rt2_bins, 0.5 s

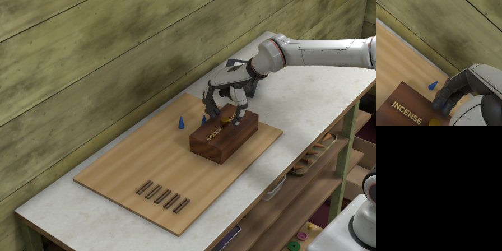R 564 67 106, 5 -1 -100, 99 13 5, 50, tips 22 30 176, 34 102 178, 9 102 178, -14 57 93, -30 56 84. Camera -393 1241 1182, 55 -59 -59, -74 -68 -2

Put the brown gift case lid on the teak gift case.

0 133 85 184 128 128 128 122 128 126 128 128 132 128 128 132 128 128 128 128 128 127 128
